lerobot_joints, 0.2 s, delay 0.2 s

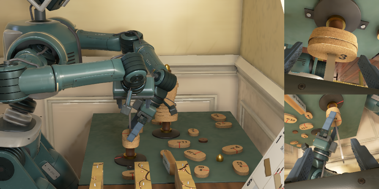R joints 55 95 -51 113 -41 77 -74, 340 -308 251, 2 73 -68, -100 2 0, 68. L joints 91 -16 -108 59 -50 86 66, 334 -141 103, -53 2 -85, -3 -100 0, 102. Torso joints 344. Base. Camera 317 -1600 644, 4 96 -27, 100 -4 0
{"right_j1.pos": 54.9, "right_j2.pos": 95.3, "right_j3.pos": -50.8, "right_j4.pos": 113.2, "right_j5.pos": -40.8, "right_j6.pos": 77.0, "right_j7.pos": -73.8, "right_grip.pos": 62, "left_j1.pos": 90.5, "left_j2.pos": -15.6, "left_j3.pos": -108.1, "left_j4.pos": 59.5, "left_j5.pos": -49.7, "left_j6.pos": 86.4, "left_j7.pos": 66.5, "left_grip.pos": 93, "t1.pos": 344.3, "forward.pos": 0.0, "left.pos": 0.0, "turn_left.pos": 0.0}

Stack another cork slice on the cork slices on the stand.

{"right_j1.pos": 55.0, "right_j2.pos": 92.8, "right_j3.pos": -50.1, "right_j4.pos": 112.8, "right_j5.pos": -42.7, "right_j6.pos": 76.9, "right_j7.pos": -71.7, "right_grip.pos": 62, "left_j1.pos": 96.0, "left_j2.pos": -11.6, "left_j3.pos": -106.8, "left_j4.pos": 56.5, "left_j5.pos": -51.2, "left_j6.pos": 91.0, "left_j7.pos": 61.5, "left_grip.pos": 93, "t1.pos": 344.2, "forward.pos": 0.0, "left.pos": 0.0, "turn_left.pos": 0.0}
